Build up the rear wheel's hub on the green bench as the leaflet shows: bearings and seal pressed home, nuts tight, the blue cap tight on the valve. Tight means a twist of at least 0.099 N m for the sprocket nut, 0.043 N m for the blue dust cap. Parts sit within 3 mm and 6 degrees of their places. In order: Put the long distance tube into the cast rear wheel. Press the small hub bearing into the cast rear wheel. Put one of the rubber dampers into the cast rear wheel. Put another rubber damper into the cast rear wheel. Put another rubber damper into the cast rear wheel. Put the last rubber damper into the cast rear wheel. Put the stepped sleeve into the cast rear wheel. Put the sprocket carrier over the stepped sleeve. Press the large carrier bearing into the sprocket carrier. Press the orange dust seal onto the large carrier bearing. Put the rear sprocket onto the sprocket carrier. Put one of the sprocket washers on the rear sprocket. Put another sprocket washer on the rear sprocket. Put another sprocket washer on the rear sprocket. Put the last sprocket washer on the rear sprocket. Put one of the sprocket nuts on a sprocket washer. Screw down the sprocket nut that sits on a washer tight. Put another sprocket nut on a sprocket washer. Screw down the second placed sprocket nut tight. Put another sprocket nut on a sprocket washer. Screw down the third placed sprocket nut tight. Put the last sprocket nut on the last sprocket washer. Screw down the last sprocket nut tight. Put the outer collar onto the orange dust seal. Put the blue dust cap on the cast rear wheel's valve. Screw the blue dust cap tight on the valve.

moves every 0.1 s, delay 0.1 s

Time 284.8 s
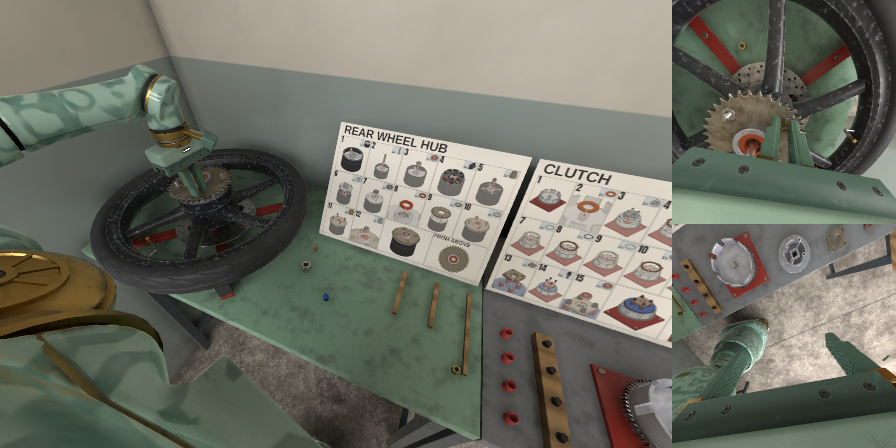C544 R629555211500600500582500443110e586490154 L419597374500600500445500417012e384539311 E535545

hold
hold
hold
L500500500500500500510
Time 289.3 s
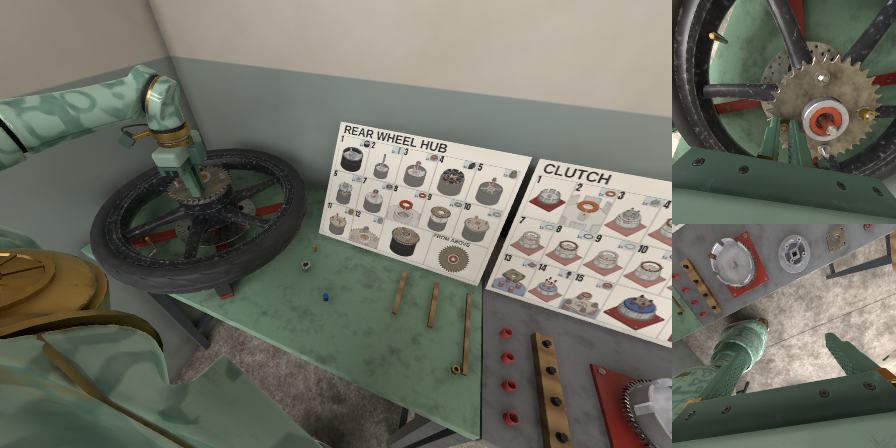C544 R629554211500600500582500443110e585490154 L419597374500600500512500599012e384540311 E535545

L500500500500557500500
L500500500500558500500e499502500
L499500500500558500500
L500500500500556500500
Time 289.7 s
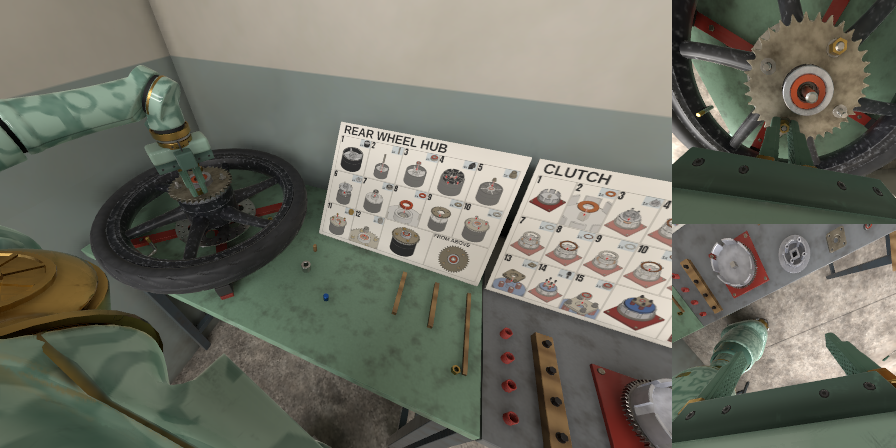C544 R629555211500600500582500443110e585490154 L419598374500600500584500554012e384540311 E535545

L500500500500556500500
L500500500500557500500
L500500500499557500500
L500500500499557500500
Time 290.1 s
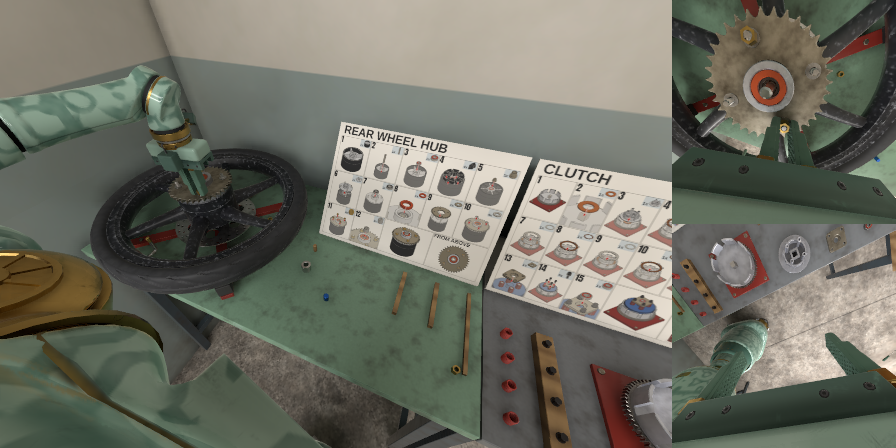C544 R629555211500600500582500443110e586490154 L419598374500600500596500471012e384539311 E535545

L500500500500558499500
L500500500500557499500
L500500500500557500500e500502501
L500500500499557500500
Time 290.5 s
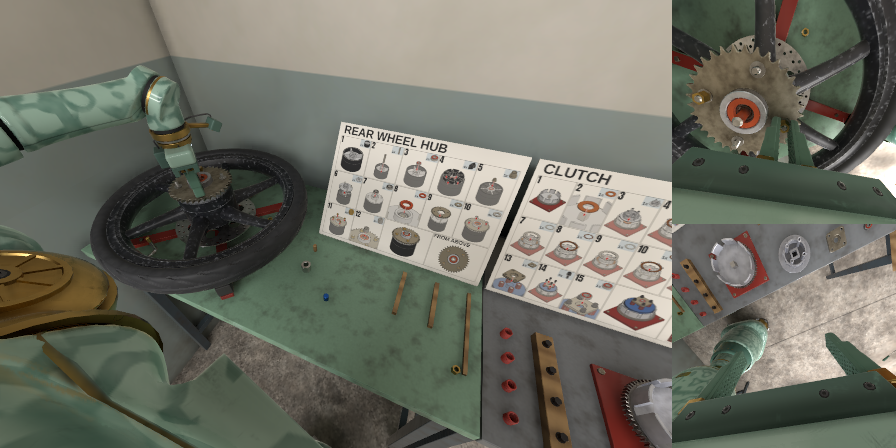C544 R629555211500600500582500443110e586490154 L419598374500600500539500408012e384538311 E535545

L500500500499557500500
L500500500500557500500
L500500500500557500500
L500500500500553500500
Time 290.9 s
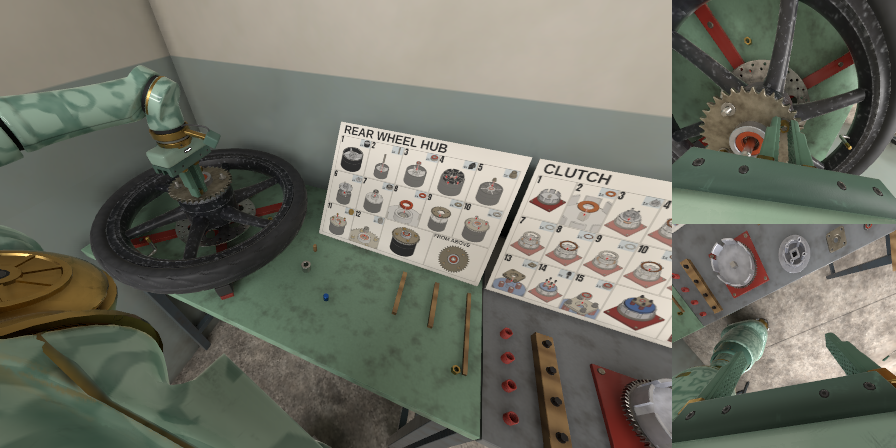C544 R629554211500600500582500443110e585490154 L419598374500600500454500411012e384538311 E535545

L500500500499533500500
L500500500499511500500
L500500500500502500500
hold
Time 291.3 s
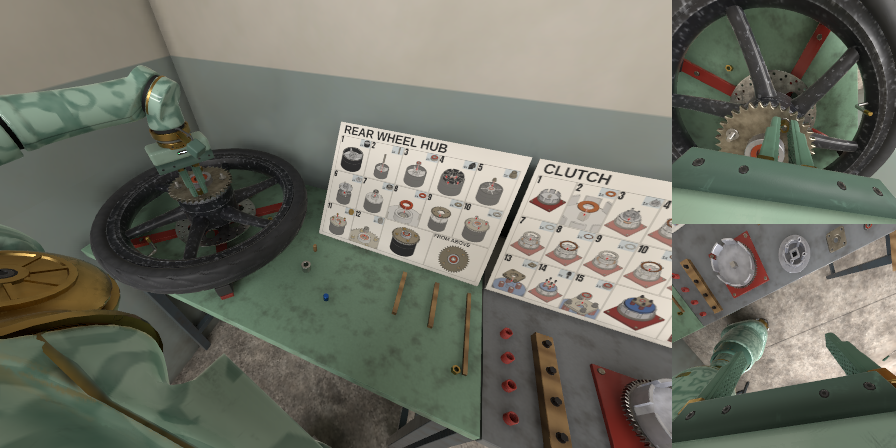C544 R629554211500600500582500443110e585490154 L419598374500600500423500436012e385538311 E535545

hold
L500500500500500500510
L500500500500500500507
hold
hold
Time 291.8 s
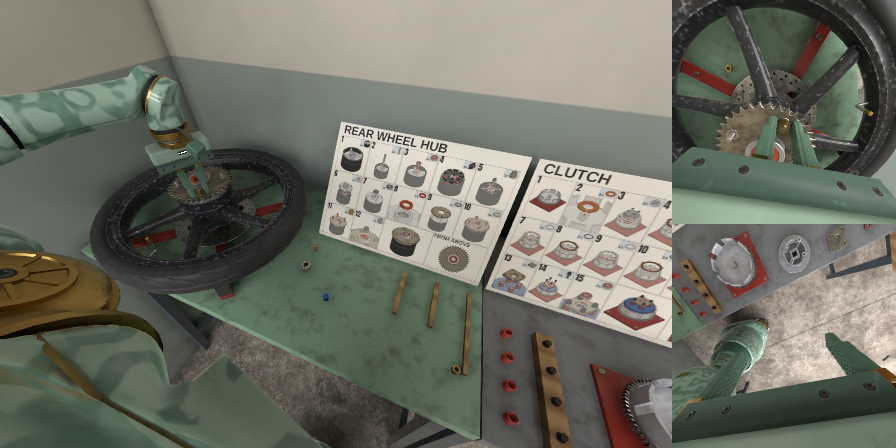C544 R629554211500600500582500443110e585490154 L419598374500600500423500436019e385538311 E535545

L500499499500496500500
L500499499500475500500
L500499500500453500500
L499500500501443500500e499504500
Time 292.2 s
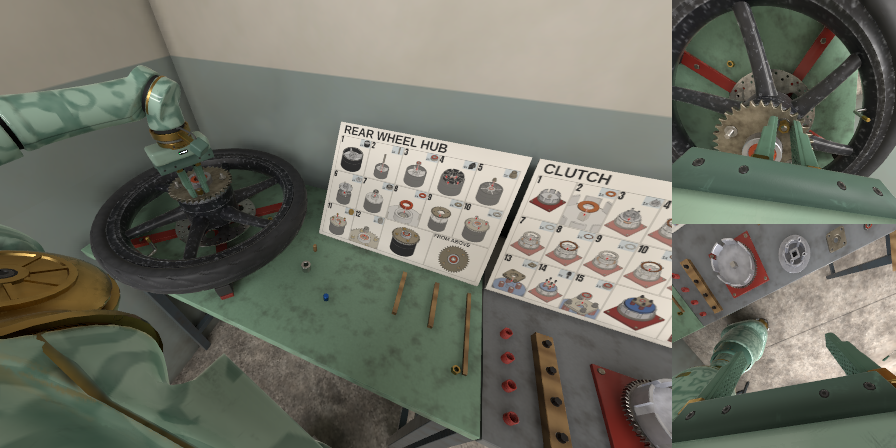C544 R629554211500600500582500443110e585490154 L419598374500600500434500424019e385538311 E535545

L500500500501442501500
L500499500500442500500
L500500499500441500500
L500500499500442500500
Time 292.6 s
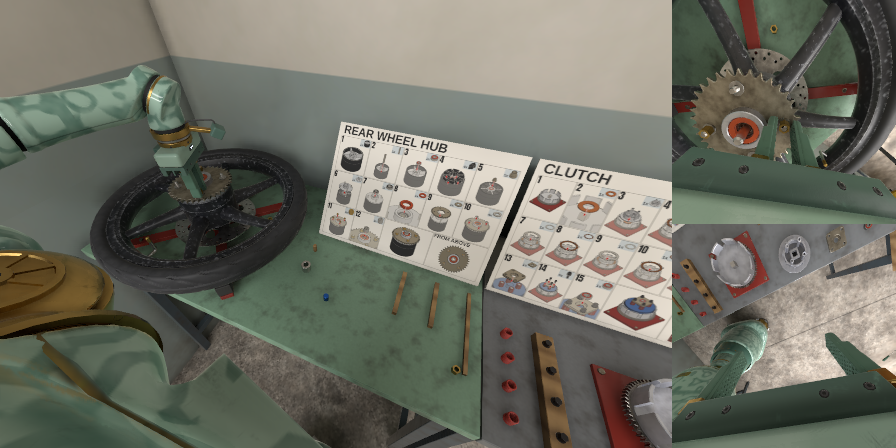C544 R629554211500600500582500443110e585490154 L419598374500600500517500401019e385539311 E535545

L499500500500441500500
L499499500501441500500
L500499500501442500500
L500500499500442500500
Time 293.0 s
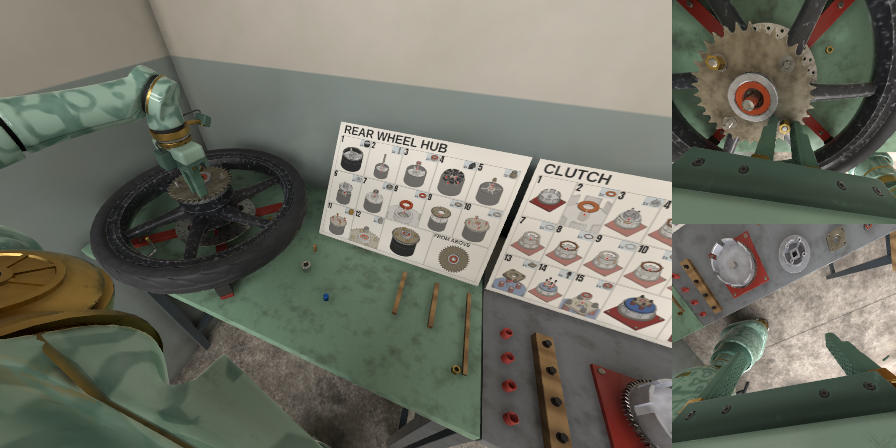C544 R629554211500600500582500443110e585490154 L419598374500600500587500451019e384539311 E535545

L500500499500441500500
L500500500500442500500
L500500500500442500500
L500500500500441500500e499505501
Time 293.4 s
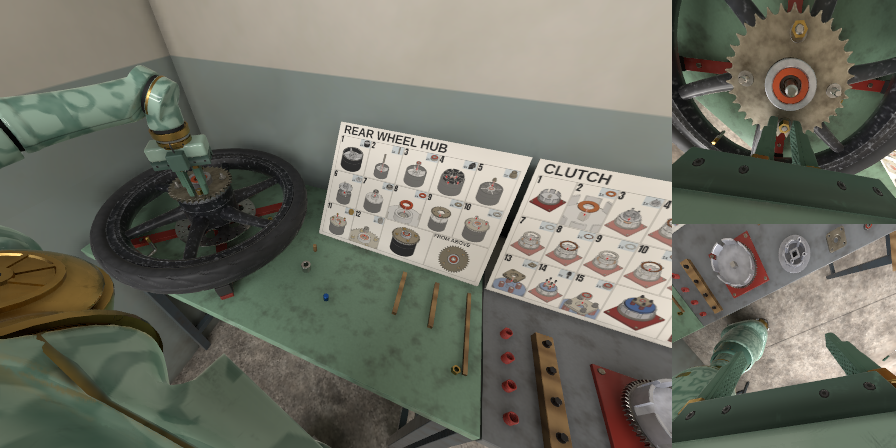C544 R629554211500600500582500443110e585490154 L419598374500600500593500537019e384539310 E535545

L500499500500441500500
L500499500500442500500
L500500499500442501500
L500499499500441501500
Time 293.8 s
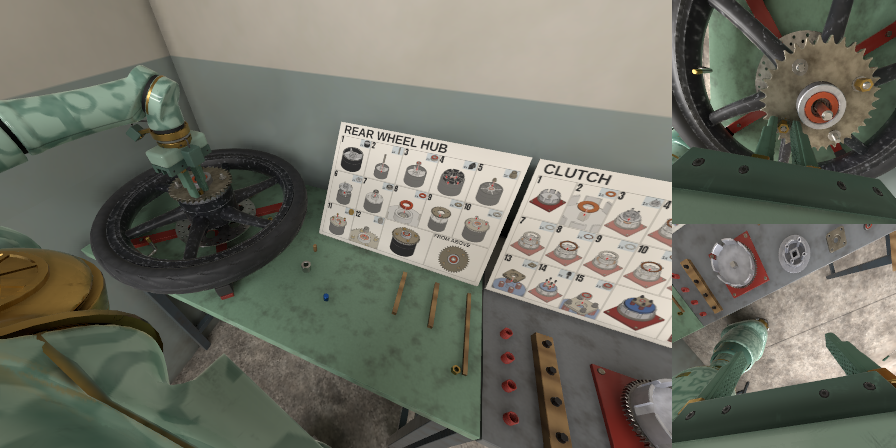C544 R629555211500600500582500443110e586490154 L419598374500600500529500596019e384540311 E535545

L500500500500442500500
L500500500500441500500
L500500500500443500500
L500499500501449500500
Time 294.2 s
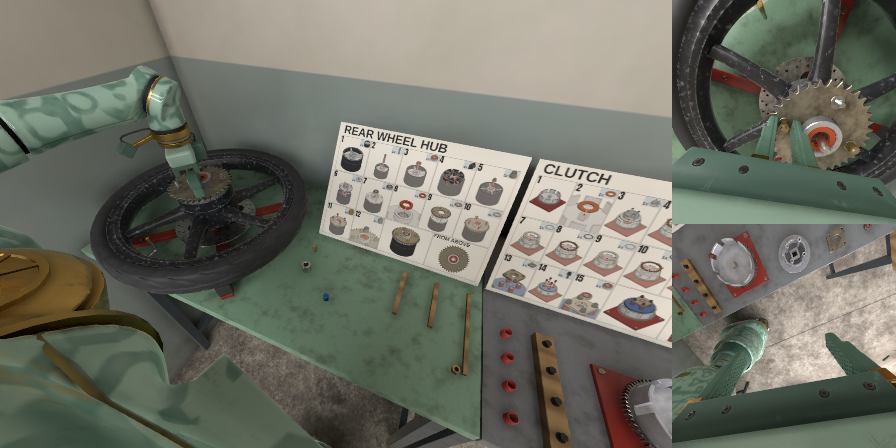C544 R629555211500600500582500443110e586490154 L419598374500600500443500582019e385540311 E535545

L499499499501460500481
L499499499500476500500
hold
L500500500
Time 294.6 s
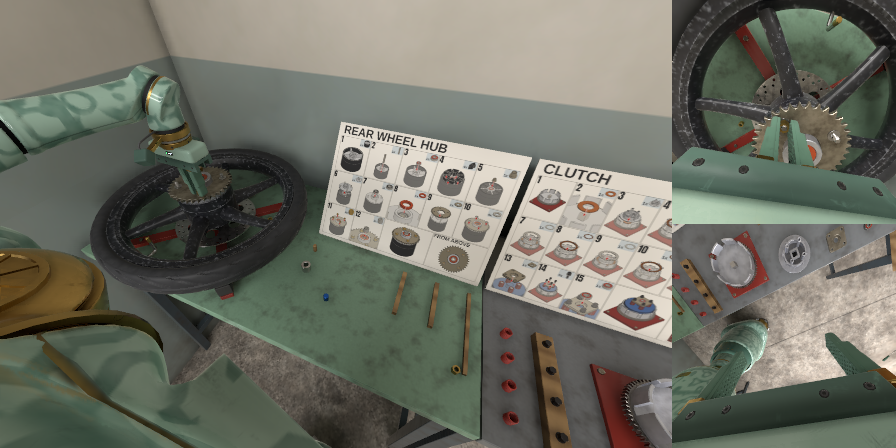C544 R629555211500600500582500443110e585490154 L419598374500600500406500535012e384540311 E535545

hold
hold
L500500500500525500500
L500500500500549500500
L500500500500556500500e499502500
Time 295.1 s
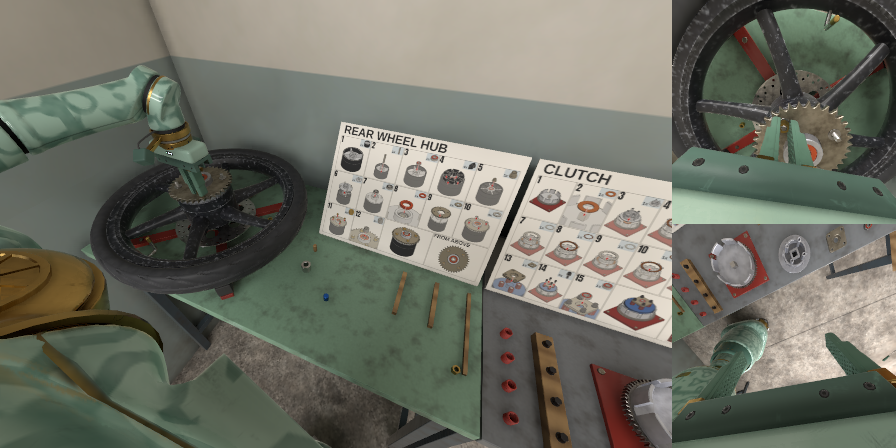C544 R629555211500600500582500443110e585490154 L419598374500600500413500549012e384540311 E535545

L500500500500557500500
L500500500500557500500
L500500500499557500500
L500500500499557500500
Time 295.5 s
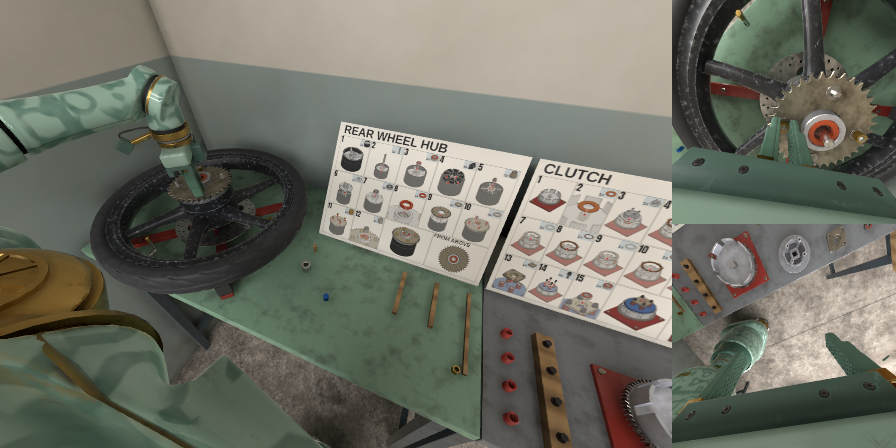C544 R629554211500600500582500443110e585490154 L419598374500600500481500598012e384540311 E535545

L500500500500558500500
L500500500500557500500
L500500500500558500500
L500500500499557500500
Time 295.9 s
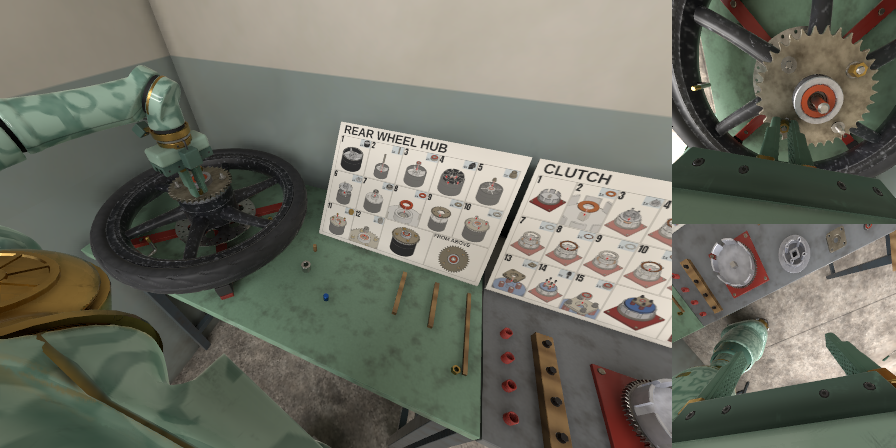C544 R629554211500600500582500443110e585490154 L419598374500600500564500577012e384539311 E535545

L500500500499558500500e499503500
L500500500500557500500
L500500500500557500500
L500500500500557500500
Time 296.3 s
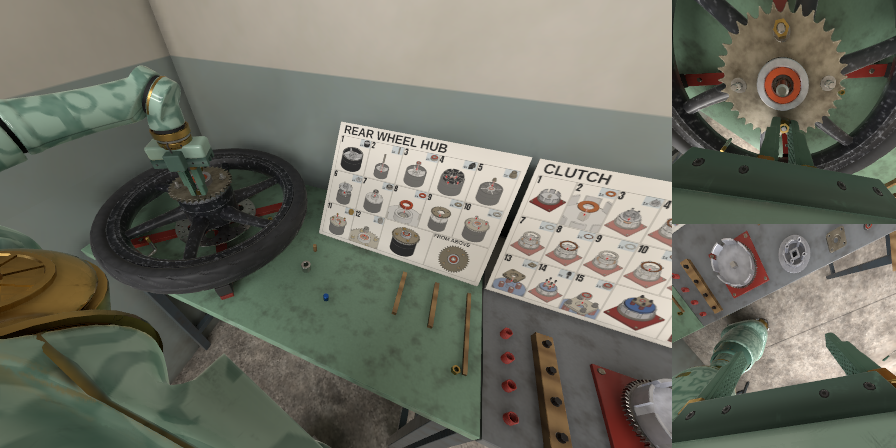C544 R629554211500600500582500443110e585490154 L419598374500600500600500500012e384540311 E535545

L500500500499557500500
L500500500499557500500
L500500500500557500500
L500500500500557500500
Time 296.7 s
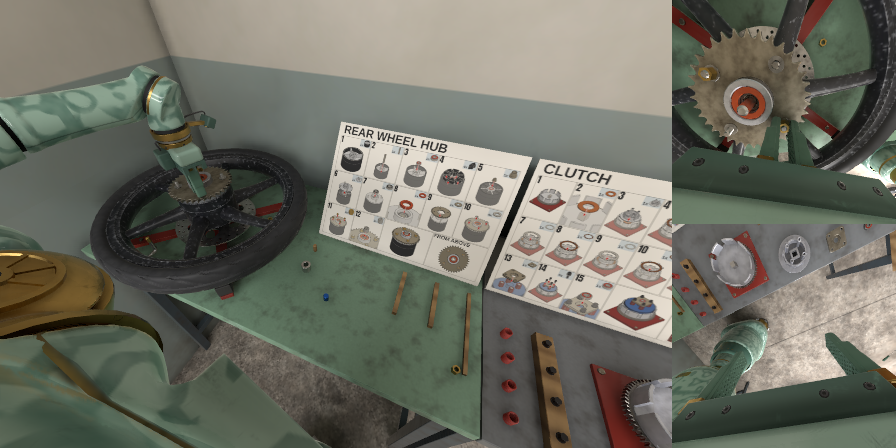C544 R629554211500600500582500443110e585490154 L419598374500600500564500423012e385539311 E535545

L500500500499558500500
L500500500499558500500
L500500500500556500500e500502501
L500500500500545500500
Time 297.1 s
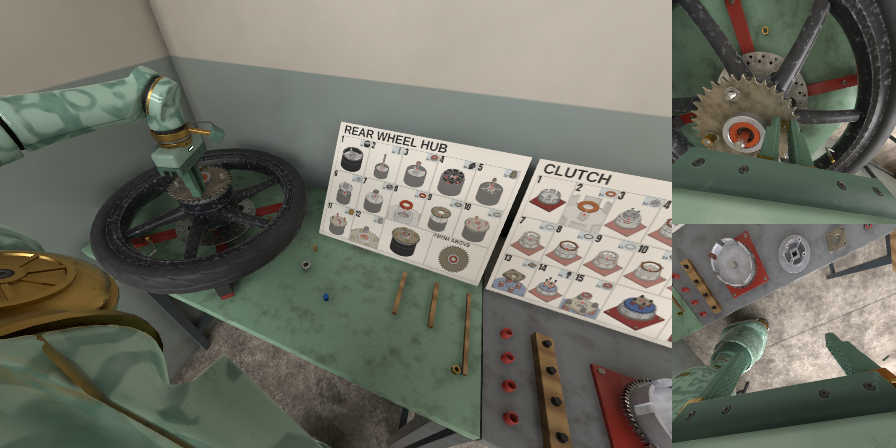C544 R629554211500600500582500443110e585490154 L419598374500600500482500402012e385538311 E535545

L500500500500531500500
L500500500500517500500
L500500500500507500500
hold
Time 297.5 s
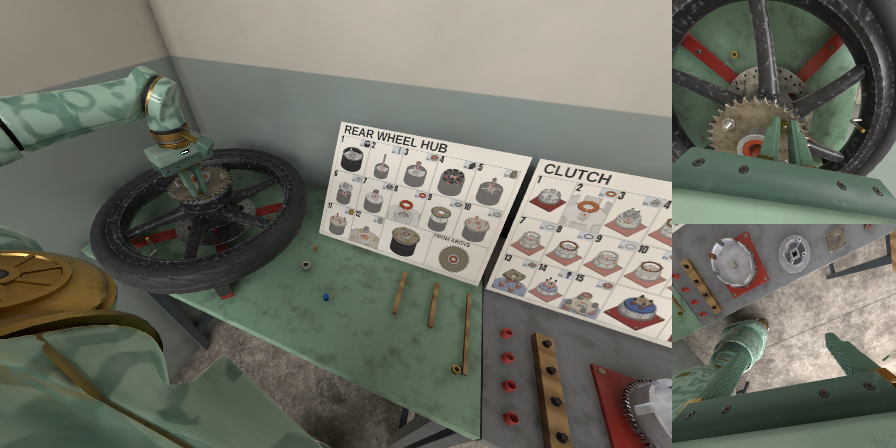C544 R629554211500600500582500443110e585490154 L419598374500600500438500421012e384538311 E535545

hold
hold
L500500500500501500510
L500500500500501500508
hold
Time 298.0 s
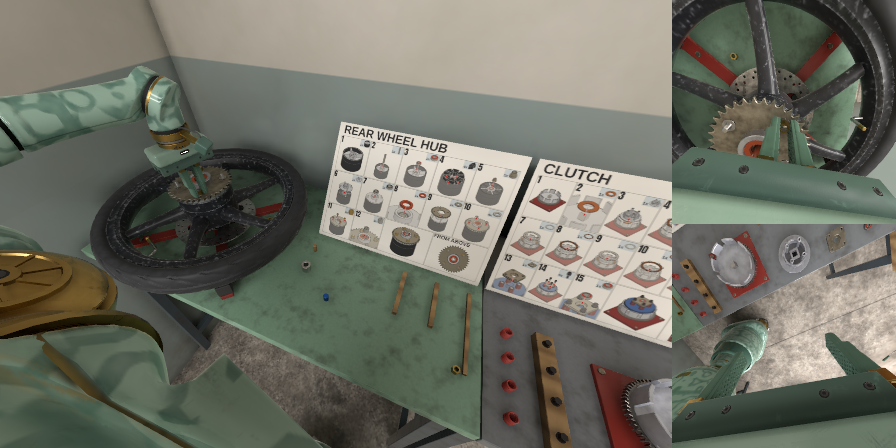C544 R629554211500600500582500443110e585490154 L419598374500600500437500422014e384538311 E535545

hold
L500496499
L500489500
L506484497500499500504
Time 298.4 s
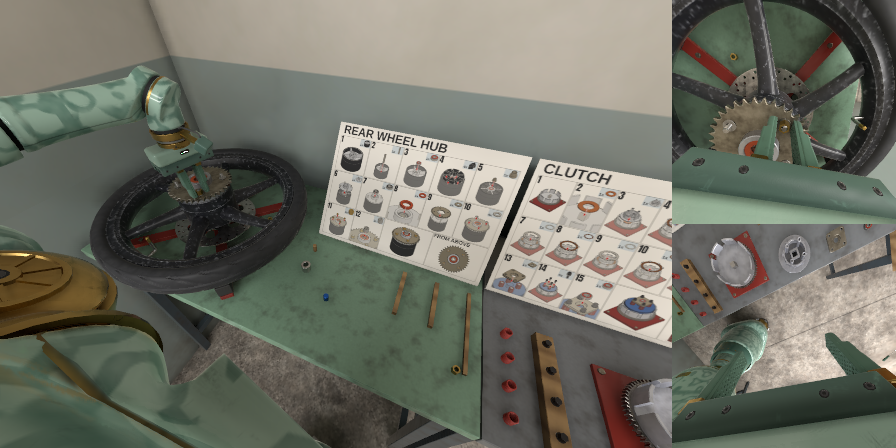C544 R629554211500600500582500443110e585490154 L419597374500600500437500423020e384538310 E535545

L515481490500497500500
L529484482500495500500
L542493474500494500500
L549502469499493500500
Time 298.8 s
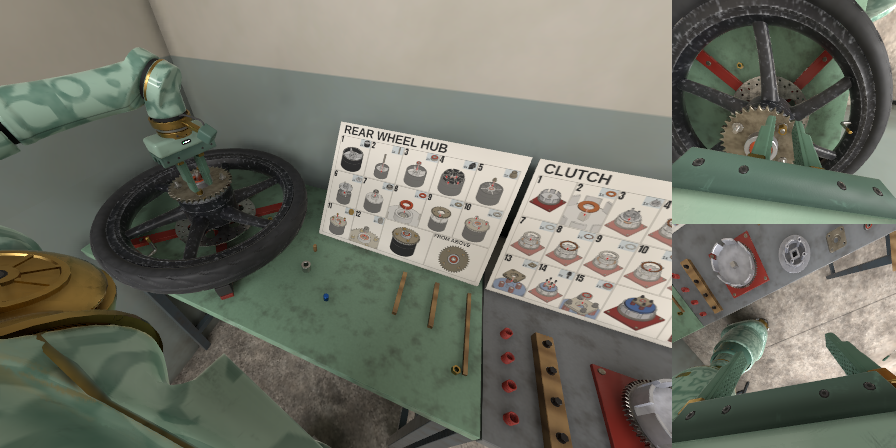C544 R629554211500600500582500443110e585490154 L426590370500600501440500420024e384538310 E535545

L552509466499494499500
L553513466500494499500
L553515466499494499500
L553516466499493500500
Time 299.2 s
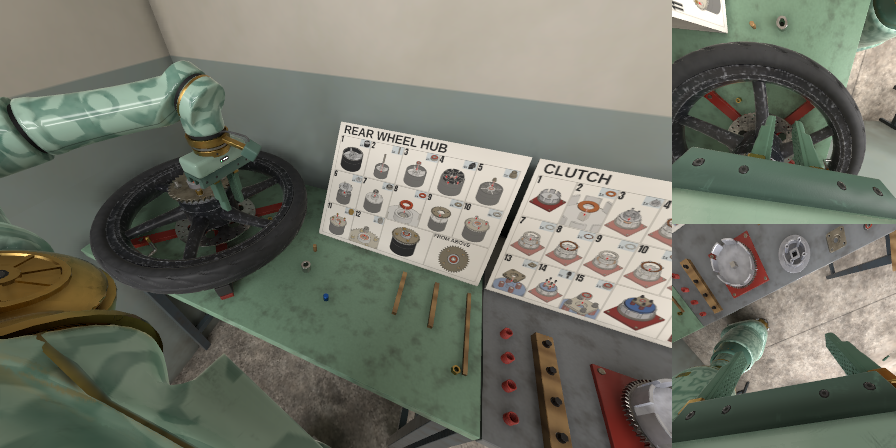C544 R629554211500600500582500443110e585490154 L448593356499600501448500415024e388542315 E535545

L553516466499493500500e529525528
L553515466500493499500e535525528
L552514467500494499500e539526527
L552516466499494500500
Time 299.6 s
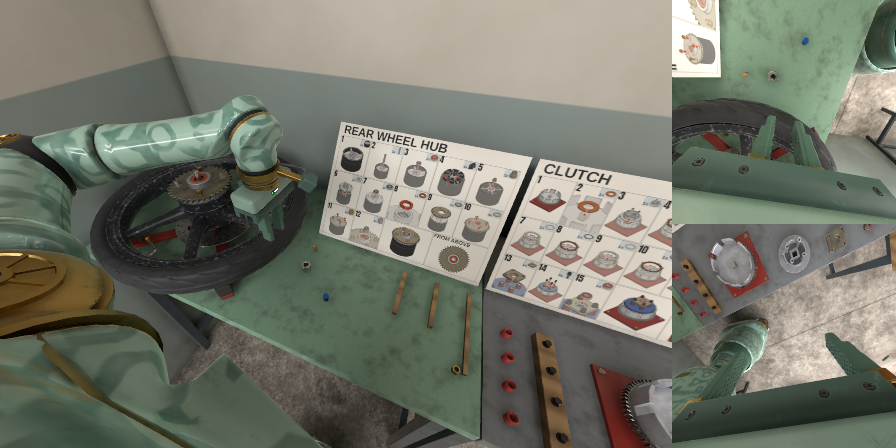C544 R629555211500600500582500443110e585490154 L471600341499600501458500409024e400553327 E535545

L552516466499494500500
L552515467500493499500
L552515466500493499500e559520515
L552515466500493499500e561511512
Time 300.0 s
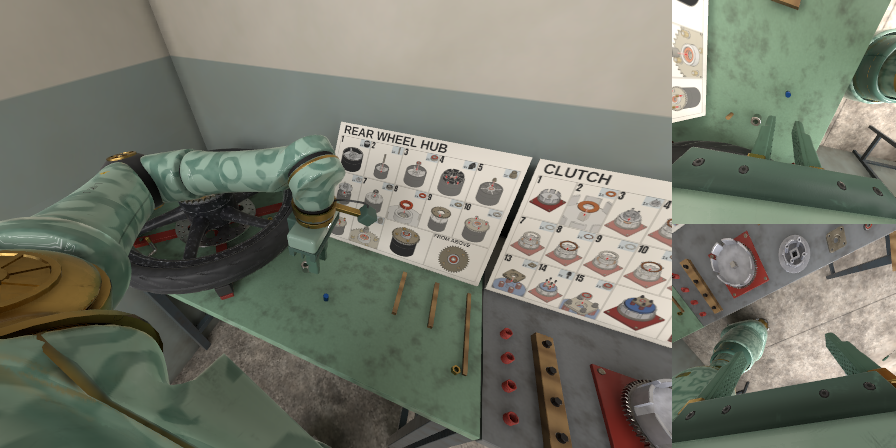C544 R629555211500600500582500443110e585490154 L494607326499600500467500406024e424565337 E535545

L552515467500494499500e563504507
L551514467500494499500e562501502
L551514467500493499500e562501497
L552515467500493499500e561500492
